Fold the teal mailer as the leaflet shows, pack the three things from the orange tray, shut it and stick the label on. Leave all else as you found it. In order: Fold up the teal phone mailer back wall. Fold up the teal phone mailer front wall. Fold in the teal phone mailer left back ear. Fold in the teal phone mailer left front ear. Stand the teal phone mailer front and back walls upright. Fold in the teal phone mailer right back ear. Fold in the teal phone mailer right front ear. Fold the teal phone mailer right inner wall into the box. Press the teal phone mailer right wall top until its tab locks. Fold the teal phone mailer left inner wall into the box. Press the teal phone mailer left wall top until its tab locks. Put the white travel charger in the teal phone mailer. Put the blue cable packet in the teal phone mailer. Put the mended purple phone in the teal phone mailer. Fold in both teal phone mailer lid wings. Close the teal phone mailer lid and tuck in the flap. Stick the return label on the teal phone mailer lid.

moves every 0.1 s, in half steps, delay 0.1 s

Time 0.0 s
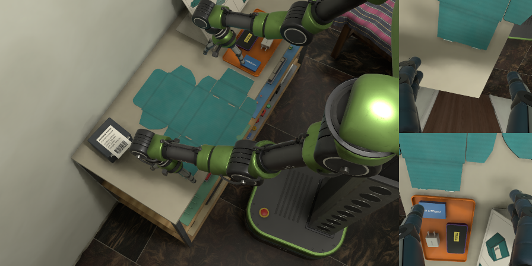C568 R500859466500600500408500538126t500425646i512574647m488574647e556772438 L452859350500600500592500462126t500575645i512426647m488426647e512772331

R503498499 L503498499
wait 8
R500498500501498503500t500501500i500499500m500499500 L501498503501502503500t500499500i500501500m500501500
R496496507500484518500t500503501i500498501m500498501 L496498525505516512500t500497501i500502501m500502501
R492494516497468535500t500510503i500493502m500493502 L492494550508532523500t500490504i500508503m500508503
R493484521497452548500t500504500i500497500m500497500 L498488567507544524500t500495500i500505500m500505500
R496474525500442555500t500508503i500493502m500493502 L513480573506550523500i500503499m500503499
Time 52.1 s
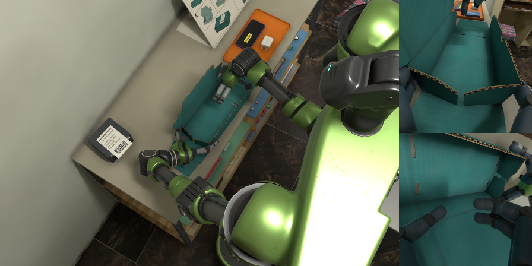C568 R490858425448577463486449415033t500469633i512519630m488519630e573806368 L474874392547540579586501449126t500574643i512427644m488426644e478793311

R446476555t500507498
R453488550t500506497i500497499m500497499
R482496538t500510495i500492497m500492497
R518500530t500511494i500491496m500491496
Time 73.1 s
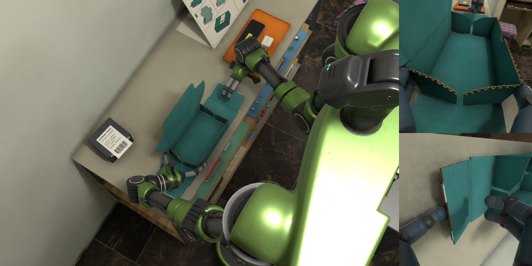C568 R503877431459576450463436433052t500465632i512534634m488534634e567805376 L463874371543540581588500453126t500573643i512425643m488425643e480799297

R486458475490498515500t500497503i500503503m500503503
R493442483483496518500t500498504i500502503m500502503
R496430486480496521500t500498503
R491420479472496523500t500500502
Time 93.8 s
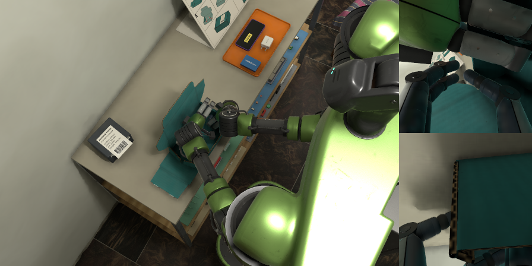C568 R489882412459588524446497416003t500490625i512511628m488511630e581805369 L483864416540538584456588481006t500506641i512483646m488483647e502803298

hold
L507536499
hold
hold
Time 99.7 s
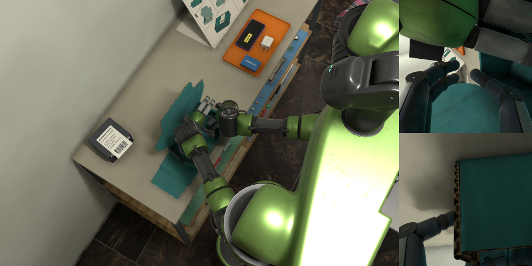C568 R488883412459588524446498416003t500491624i512512628m488511629e581805369 L483861416541539583456588480015t500515644i512483647m488483647e502803297

Lt500505502
Lt500506502
Lt500507502
L500510500
L500516500t500508503
L501522498t500509503
L501526498t500511504
L503528499t500513504
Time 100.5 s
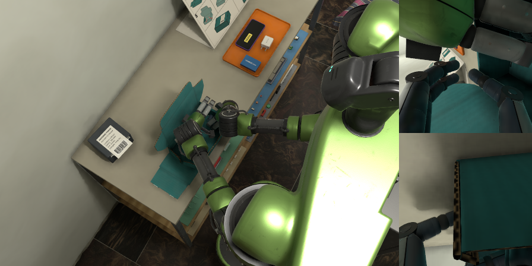C568 R488883412459588524446498416003t500491624i512512628m488511629e581805369 L482862416540539583456588480011t500512643i512483647m488483647e502803297

L503528499t500517505
L504530500t500520505
L505530498t500523506
L505532498t500527507
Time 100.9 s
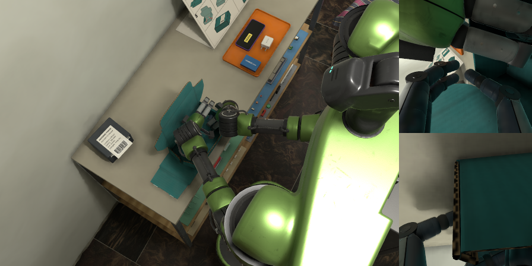C568 R488883412459588524446497416003t500491625i512512628m488511629e581805369 L482863416540538583456588481006t500506641i512483647m488483647e502803298

Lt500530508
L505530498t500534509
Lt500537509
Lt500540509
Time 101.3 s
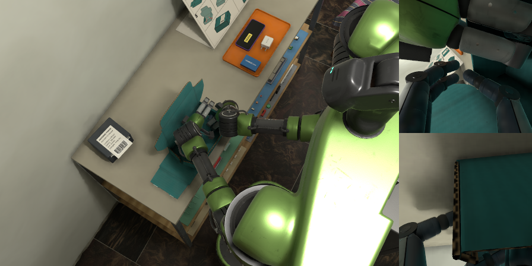C568 R488883412459588524446497416003t500491625i512512628m488511630e581805369 L482864416540538583456588481005t500505640i512483647m488483647e501803298

Lt500543509
Lt500546508
hold
R503514499t500511494i500491496m500488494
R503510499500498500500t500508496i500493497m500491495 L505534498
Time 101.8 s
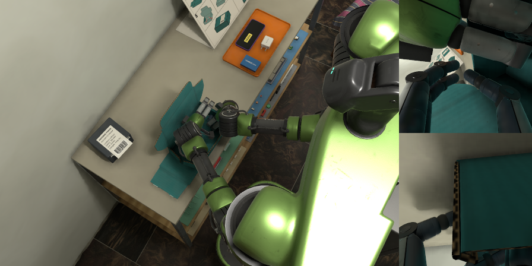C568 R488882412459588524446497416003t500491625i512512628m488511630e581805369 L482864416540538583456588481006t500506641i512483647m488483647e501803298

R503504499t500506498i500495499m500492496 L505536498
R501500498496496503500t500505499i500496499m500493497
R501496498494496503500t500505499i500497499m500494497
R501492498490494506500t500504499m500495497
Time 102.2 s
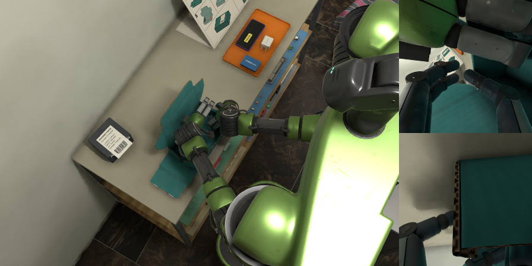C568 R489882412458588522447496415005t500490626i512512629m488511631e582805368 L482864416540538583456588481006t500506641i512483647m488483647e501803298

R499490497487492507500i500497498
R499488497487492507500t500505497i500498498m500496497
R498486499489492508500t500507497i500497499m500495498
Rt500508496m500497499
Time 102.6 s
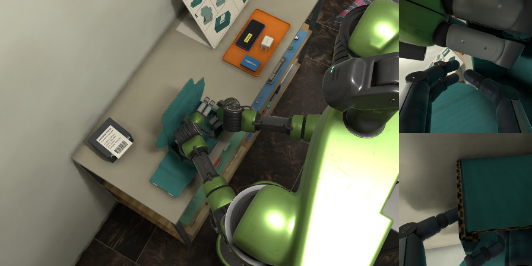C568 R489881412454588514451488414006t500488628i512511629m488510630e585805367 L482864416540538583456588481006t500506641i512483647m488483647e501803298

Rt500508495i500498500
hold
hold
Rt500509493i500496498m500496497 L505520491494500499500
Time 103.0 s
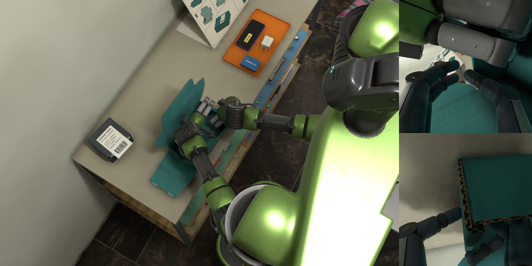C568 R489880412452587512452486413006t500488629i512512630m488510631e586804366 L482864416540538583456588481006t500506641i512483647m488483647e501803298

Rm500495497 L505506491
Rt500503498i500499499m500498499 L506490489492502498500
Rt500498501i500501500m500501500 L505480487t500544506i500498500m500498500
Rt500497501i500503500m500502500 L499470477
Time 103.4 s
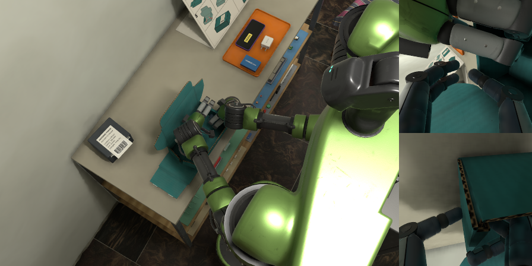C568 R488880412452587512452486413006t500488628i512512630m488511631e586804366 L483861416541539582457588479019t500519645i512482647m488483647e502803297

Rt500499501i500501500m500500499 L491466461496500500500t500536502i500497500m500496500
Rt500498500i500501499m500501499 L484468440t500530500i500495500m500495500
R501500498t500493500i500506500m500507499 L480466426t500509499i500494500m500494500
R500498496504504497500t500488500i500509500m500512499 L478462414t500484498i500493500m500493500
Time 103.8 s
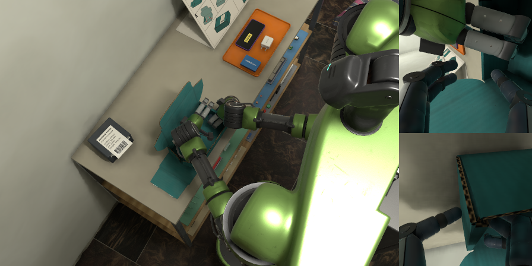C568 R488880412452587512452486413012t500485629i512515629m488514630e586805366 L480856409541541582457587477058t500553648i512478647m488478647e504805291

R502492492507506495500t500491501i500508501m500510500 L479464407t500501499i500493500m500493500
R503464490m500505501 L477466406t500498499i500502498m500502498
R506434489505502496500 L476468408t500495499i500491500m500491500
R507414488500498496500 L475468410
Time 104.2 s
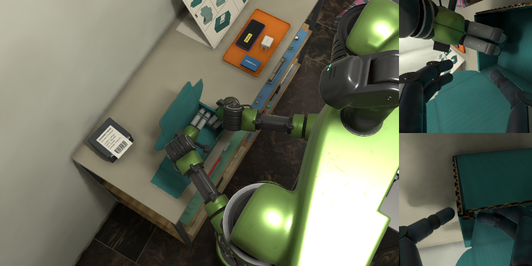C568 R488875411455588516450490414029t500476630i512522630m488523631e586804367 L477850394541541582457587477054t500545647i512474646m488474646e509806281

R501414480494492494500t500501500 L474470407t500503499
R487436461481476490500m500499500 L464474397t500497499i500495500m500495500
R470464441467460485500 L453482384
R455484426457448479500i500499500 L441490372
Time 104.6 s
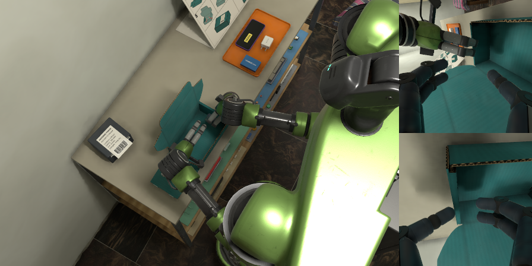C568 R487864406458591505458485411028t500477630i512522630m488522631e587804367 L471846379541541582457587477058t500540646i512465647m488465647e515806274

R451498422453444477500m500499500 L434496363
R455518431457450479500 L430496359
R465544443464458483500 L433498365
R480570465476472490500 L453498400
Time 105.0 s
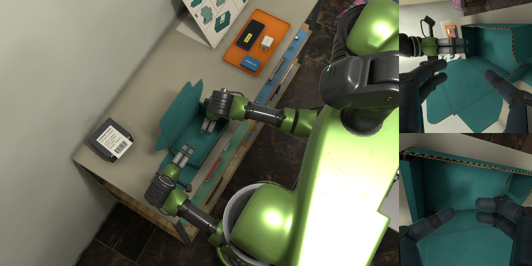C568 R480867394472592474480468407027t500477630i512521630m488522631e576806369 L460845358541541582457588478056t500537645i512464647m488464647e520805273

R493582483 L476500442
R502576496
R507560504 L499500493
R506546506
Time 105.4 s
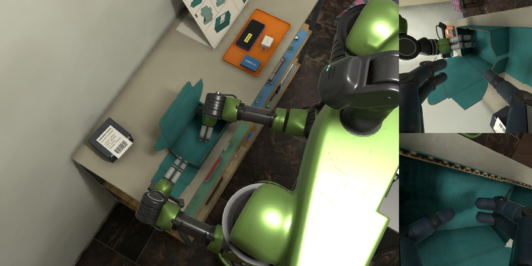C568 R479878392476591467486463408027t500477630i512521630m488521631e572806370 L457845350541541582457588478056t500537645i512464647m488464647e521805273

R505536507
R504526505
hold
hold
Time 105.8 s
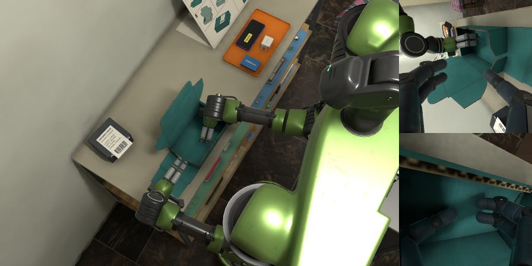C568 R479882393475591468486464408023t500481627i512521630m488521631e571806371 L457845350541541582457587478056t500537645i512464647m488464647e521805273

Rt500495503
Rt500494504
Rt500493505
Rt500492505
Rt500491505
Rt500490506 L502498501
Rt500489506
hold
Rt500488507 L502498501
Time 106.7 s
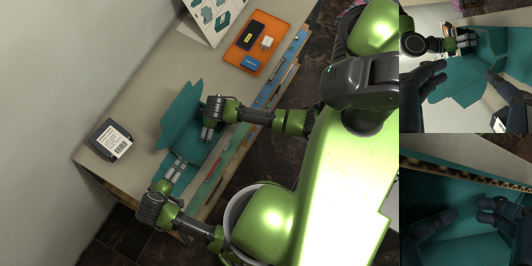C568 R479882393475591468486464408023t500481627i512521630m488521631e571806371 L457845350541541582457587478056t500537645i512464647m488464647e521805273

Rt500487507
Rt500486507
Rt500485507
Rt500485507
Rt500484507 Lt500502501i500498501m500498501
Lt500511502i500489502m500489502
Rt500483507 Lt500523503i500480502m500480502
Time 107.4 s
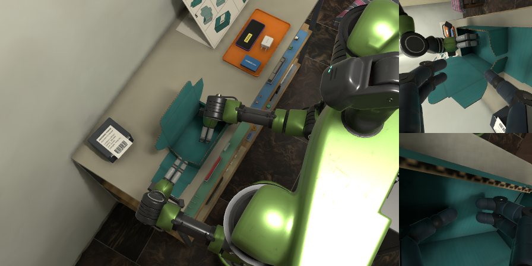C568 R479882393475591468486464408024t500480628i512521630m488521631e571806371 L457845350541541582457587478062t500540646i512461648m488461648e521805273

Rt500482507 Lt500530500i500469500m500469500
Lt500527498i500471498m500471498
Rt500481507 Lt500517497
hold
